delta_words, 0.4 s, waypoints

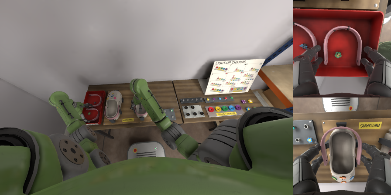R -39 668 307, 1 100 -1, -100 1 -7, 98, tips 19 -59 147, 18 55 147, -18 56 147, -18 -59 147. L -468 748 278, 17 99 1, 7 0 -100, 111, tips 18 64 146, 18 -63 147, -18 -63 147, -18 63 147. Base. Head -5 60. Camera 776, 0 87 50, 100 0 0

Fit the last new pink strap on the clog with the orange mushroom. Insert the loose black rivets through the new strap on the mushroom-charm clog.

R left 1 down 22 cw 1 close 15t500512501i500478500m500479501r500526501 L right 1 up 70 away 1 tipaway 0 close 3t500496500i500500500m500502500r500497500 B500500500 E501500
